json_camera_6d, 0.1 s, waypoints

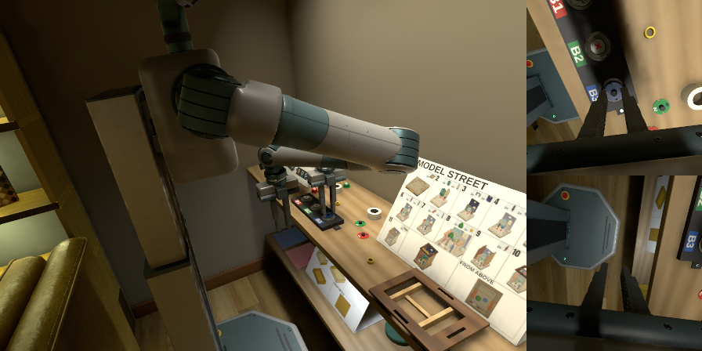R 66 167 975, 15 90 41, 94 -25 21, 24. L 245 128 1095, 14 90 41, 97 -21 12, 26. Base. Camera 652, -14 -90 -41
{"right": {"position": [0.066, 0.167, 0.975], "rotation": [-0.293, -0.352, 0.889, 0.945, -0.250, 0.213], "gripper": 0.024}, "left": {"position": [0.245, 0.128, 1.095], "rotation": [-0.194, -0.383, 0.903, 0.971, -0.208, 0.120], "gripper": 0.026}, "base": [0.000, 0.000, 0.000]}

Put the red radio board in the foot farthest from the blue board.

{"right": {"position": [0.066, 0.167, 0.976], "rotation": [-0.297, -0.354, 0.887, 0.944, -0.250, 0.216], "gripper": 0.024}, "left": {"position": [0.300, 0.124, 1.018], "rotation": [-0.192, -0.385, 0.903, 0.971, -0.206, 0.119], "gripper": 0.026}, "base": [0.000, -0.001, 0.000]}
